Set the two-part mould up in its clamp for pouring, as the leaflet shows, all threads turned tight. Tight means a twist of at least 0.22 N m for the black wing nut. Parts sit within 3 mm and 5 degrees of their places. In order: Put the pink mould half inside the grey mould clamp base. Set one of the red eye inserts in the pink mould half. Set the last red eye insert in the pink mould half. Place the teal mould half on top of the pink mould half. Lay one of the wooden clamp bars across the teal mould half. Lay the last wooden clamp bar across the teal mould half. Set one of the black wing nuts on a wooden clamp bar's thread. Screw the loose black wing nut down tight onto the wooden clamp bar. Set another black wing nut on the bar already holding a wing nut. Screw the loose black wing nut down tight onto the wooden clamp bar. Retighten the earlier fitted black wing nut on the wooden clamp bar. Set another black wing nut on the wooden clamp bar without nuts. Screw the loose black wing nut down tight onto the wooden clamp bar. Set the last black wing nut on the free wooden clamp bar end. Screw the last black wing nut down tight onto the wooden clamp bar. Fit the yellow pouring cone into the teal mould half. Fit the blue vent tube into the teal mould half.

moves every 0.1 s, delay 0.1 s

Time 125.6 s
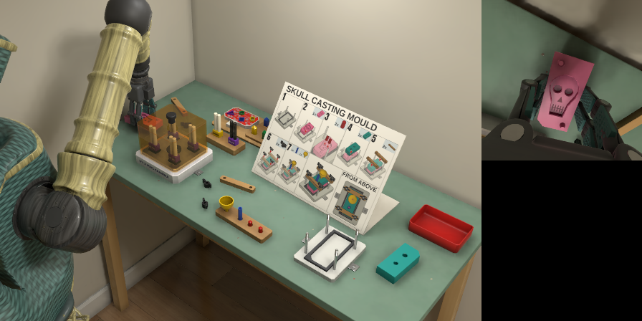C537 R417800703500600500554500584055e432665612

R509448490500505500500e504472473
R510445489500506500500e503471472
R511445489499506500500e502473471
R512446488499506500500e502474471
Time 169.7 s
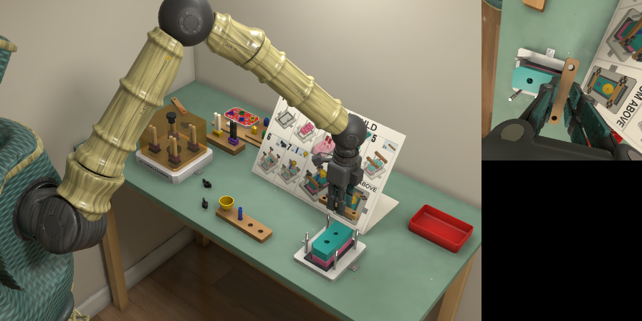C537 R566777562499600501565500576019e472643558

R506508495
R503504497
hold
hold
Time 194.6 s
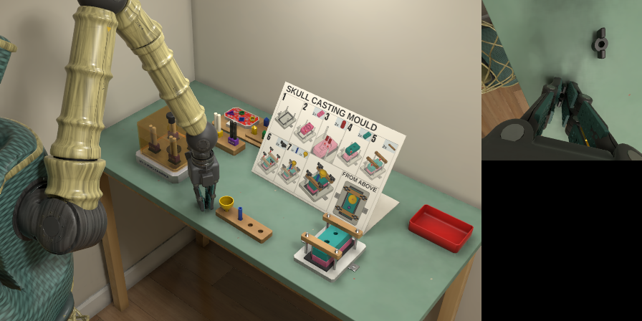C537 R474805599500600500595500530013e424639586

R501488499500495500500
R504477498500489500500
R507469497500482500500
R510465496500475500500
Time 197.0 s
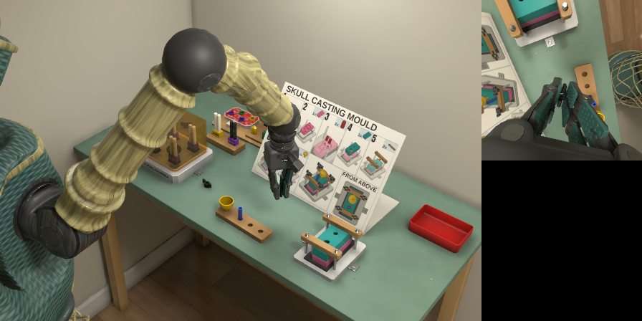C537 R528777579500600500406500467013e480638503

R528497490500455500500e507505496
R528499489500454500500e509507495
R527499490500454499500e509508493
R527498490500454499500e510509493
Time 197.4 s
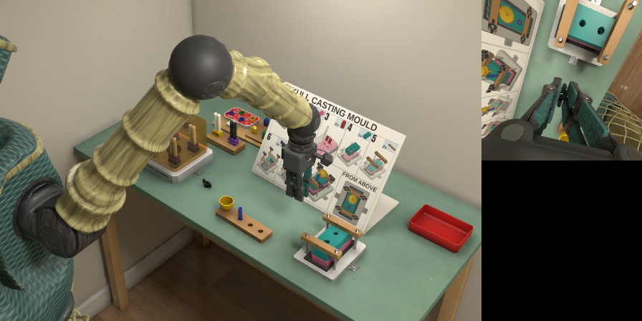C537 R540776575499600500446500416013e484641501

R528499489500454500500e512510492
R527502490500456500500e515513490
R525505491500459499500e516515489
R520509493500473499500e514514493
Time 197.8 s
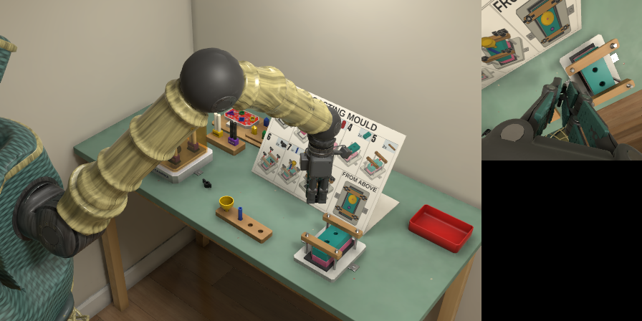C537 R552776570499600500510501401013e489646497

R514511495500489499500
R508509497
R504505499
R501502500
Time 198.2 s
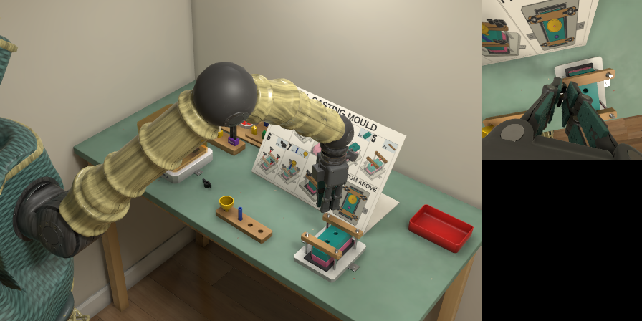C537 R559780568500600500534500406013e494651495

R500500500
hold
hold
R499502500
R500505500
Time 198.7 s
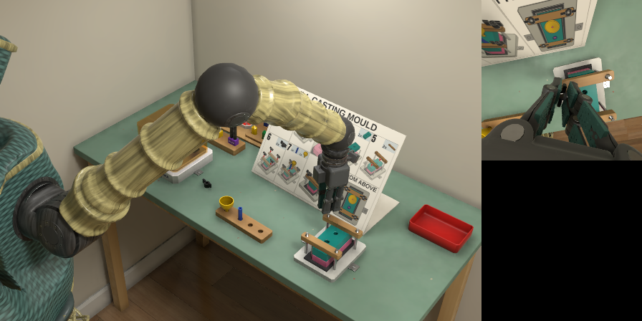C537 R560781568500600500534500406013e495651495

R500507500
R500507500
R500506501
R500505501
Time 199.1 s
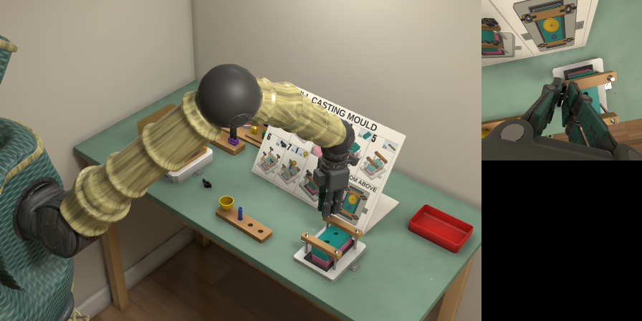C537 R560783568500600500534500406013e496652496

R499504500
R499503500
hold
hold
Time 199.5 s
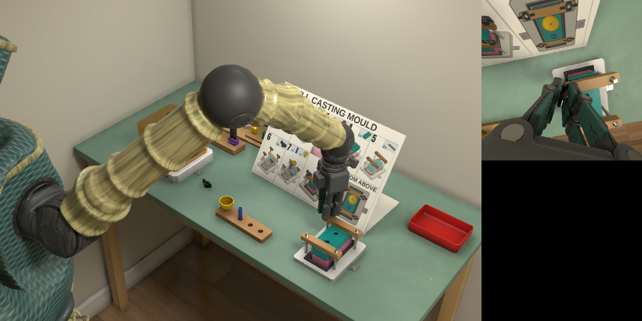C537 R560785568500600500534500406013e497653497

R499501500500525500500
R499501500500550500500
R499501501500560500500
R499501501499561500500
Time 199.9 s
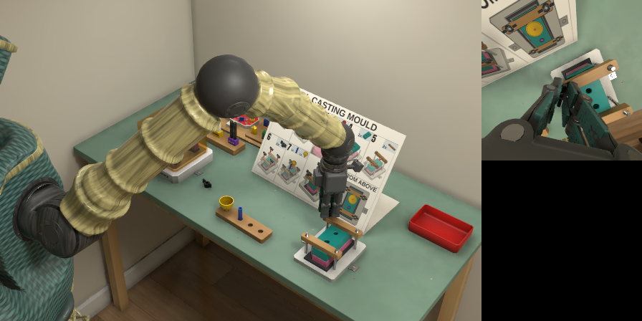C537 R560785568500600501499501400013e494649504

R499501501500561501500
R499501502500560501500e480489553
R499501502499560500500
R499501502499561500500
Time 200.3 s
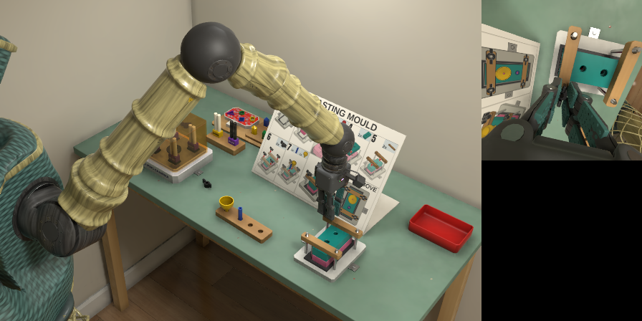C537 R560785568500600501422500438013e486643524

R499501502500561500500
R499501502500561501500
R499501502500561501500
R499501503500561500500e482509555
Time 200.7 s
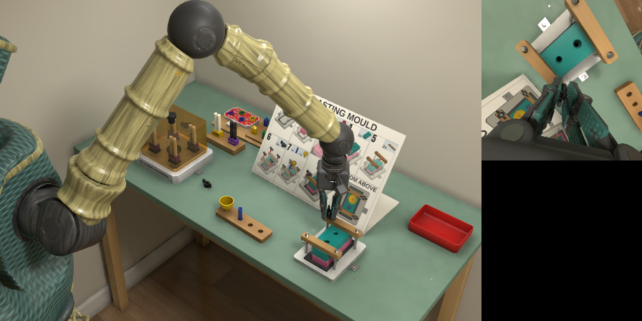C537 R560785567500600500403500522013e478642545

R499501503500561500500
R499501503500561501500
R499501503500561501500
R499501503500560500500e484522552
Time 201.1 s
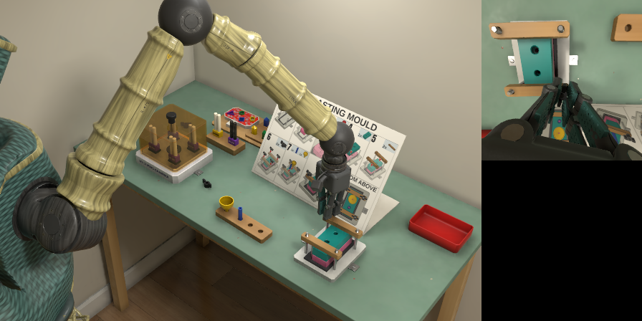C537 R560785567500600500457500590013e471646566

R499501503500560500500
R499501503500561501500
R499501503500561501500e487530544
R499501504500561500500
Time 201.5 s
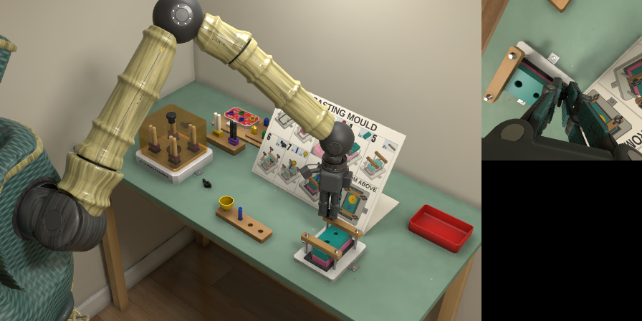C537 R560785567500600500544500590013e465655586

R499501504500559500500e489532538
R499501503501558500500e492531534
R499501504501558500500
R499502504500558500500e493530527
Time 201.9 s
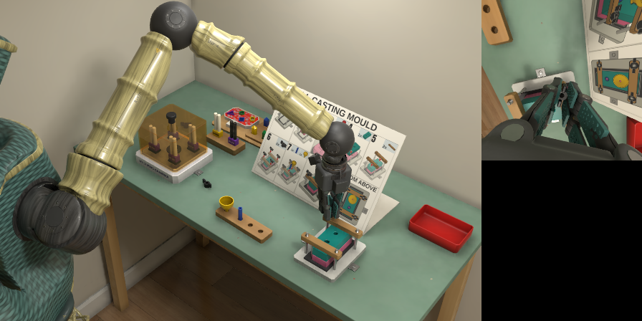C537 R560785567500600500597500524013e460668602

R499502504501557500500e493530525
R499502504501556500500e495529522
R499502504501555501500e496527519
R499502504501555501500e497526517
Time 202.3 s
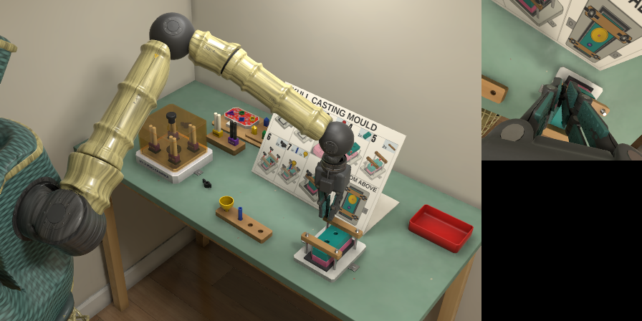C537 R560785567500600500582499443013e458680612

R499502504501545500500e497520513
R498502504501524500500
hold
hold
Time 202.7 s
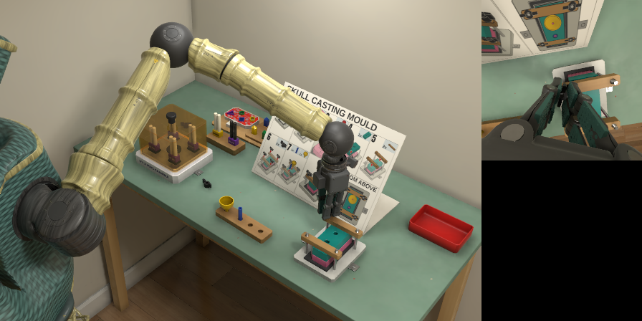C537 R560785567501600500535499406013e457688617

R499502504501500501533
hold
R499501502
hold
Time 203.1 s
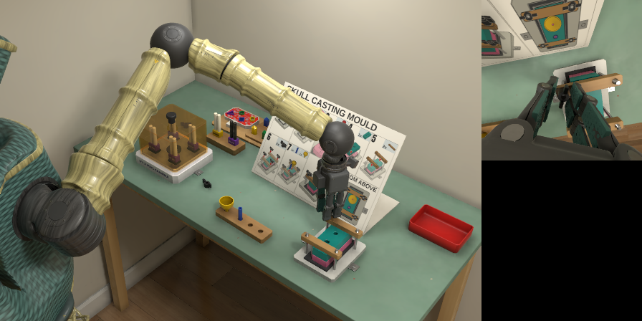C537 R560786568500600500534500406036e457689618

R499499499500497500500
R499499500500479499500
R500499501500459499500e501482489
R500499499500448500500
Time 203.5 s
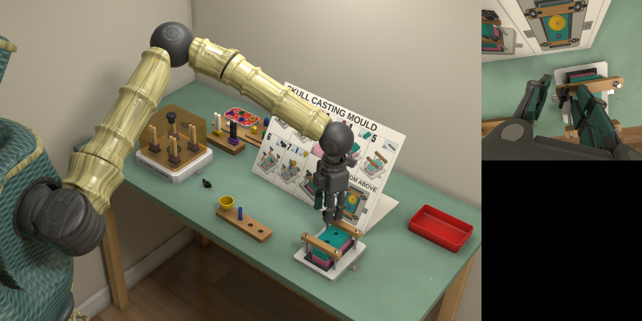C537 R560786568500600500545500411046e457686616

R499499499499445500500e504476483
R500499500500444499500e504475482
R500499501500444499500
R499499500500443500500
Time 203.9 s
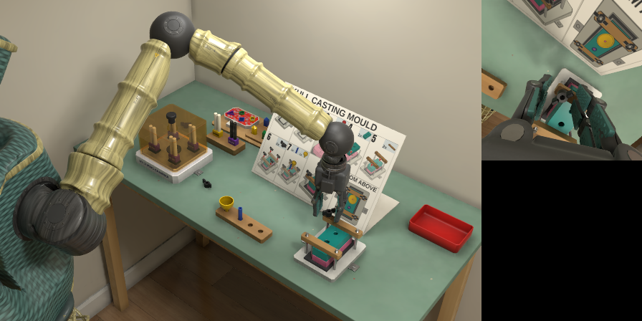C537 R560786568500600500595500470046e459676609

R499499499500443500500e507472473
R500499500500442500500
R500499500499441500500
R500499500500440499500e509472464
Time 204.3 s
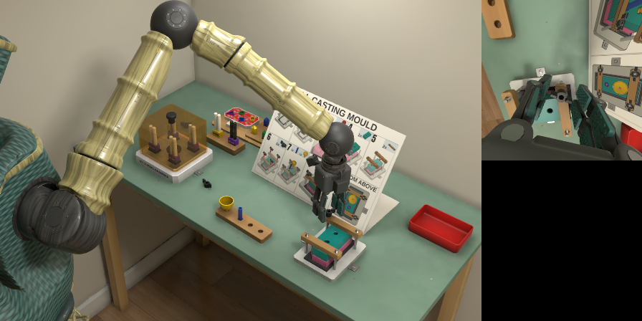C537 R560786568500600500585500552046e462664597

R499499499500440499500
R499499500500440500500
R500499500500440500500
R500499499500440500500e514480456
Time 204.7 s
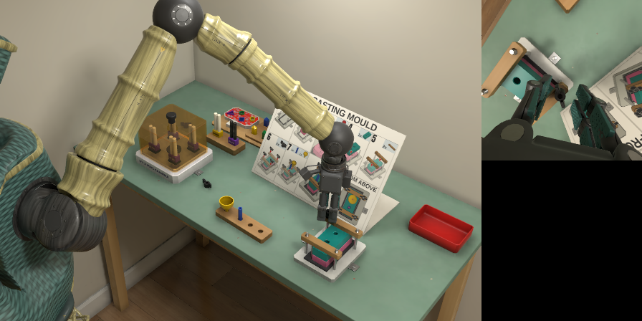C537 R560786568500600500513500599046e466652580

R500499499500440499500
R499499501500440499500
R499499500500440500500
R500500499499440500500
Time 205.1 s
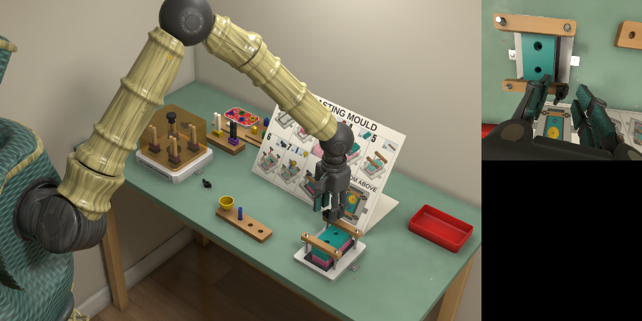C537 R560786568500600500430500571046e473644560

R500500500500440500500e517494455
R499499500500440500500
R499499500500440499500
R500499499500440499500
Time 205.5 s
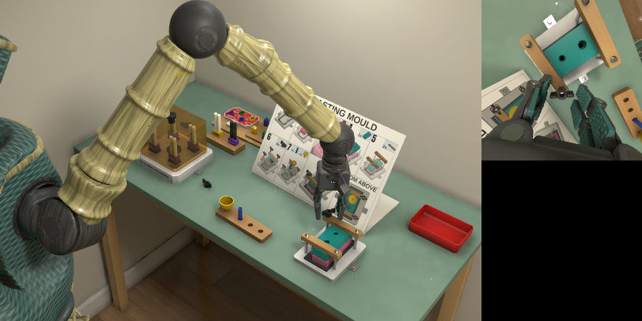C537 R560786568500600500401500490046e480642540

R500500499500440500500
R500500500500441500500
R499500500500441500500e518513455
R499499500500440500500
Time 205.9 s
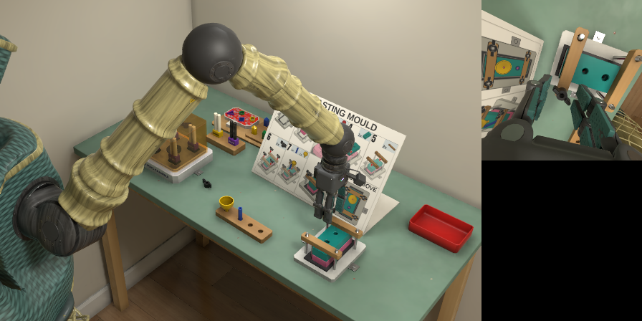C537 R560786568500600500446500416046e488644518

R499499500499440500500
R500499499500450499460
R500500500500472500460
R499500501500491500460
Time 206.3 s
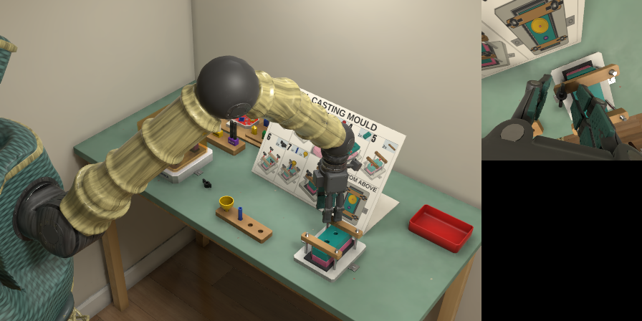C537 R560786568500600500527500404045e496652499

R499499501500499500470
R499499500
R499499500500501500500
R499499500500510500500
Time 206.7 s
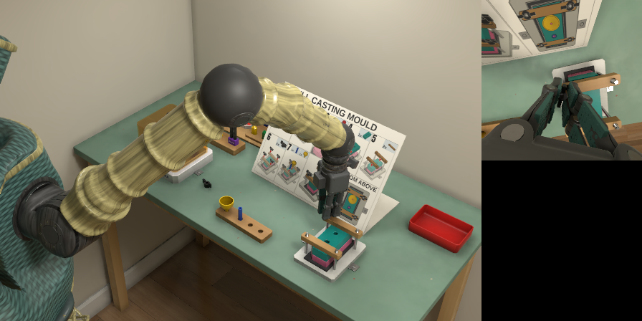C537 R560786568500600500535500406013e497653497

R499499500500533500500
R499499500500552500500
R499499501500560500500
R499499500500561500500
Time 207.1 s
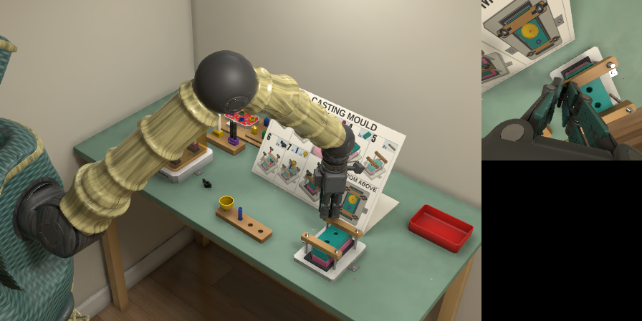C537 R560786568500600501493501400013e493648506

R499499500499560500500e479486554
R499499501499560500500
R499499502499560500500
R499499501500560500500e480497553
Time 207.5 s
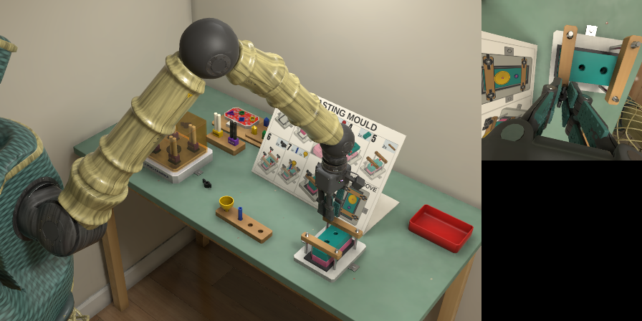C537 R560786568500600501417500444013e485642527

R499499501500560500500
R499499502499560501500
R499499502499560501500
R499499502500560500500e482510552
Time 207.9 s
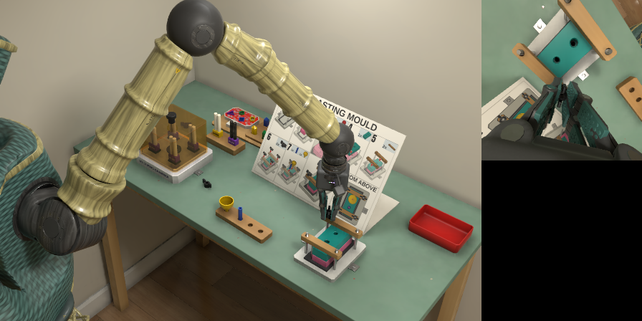C537 R560786567500600500404500529013e477642548

R499499502500560500500
R499499502500560500500
R499499502500560500500e484519550
R499499502500560501500
